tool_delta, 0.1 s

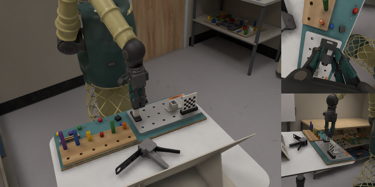R -51 667 876, 0 100 1, -40 -1 92, 31. Camera 785, -3 59 81, 100 6 0

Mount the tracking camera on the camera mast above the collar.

R500500499500500500510
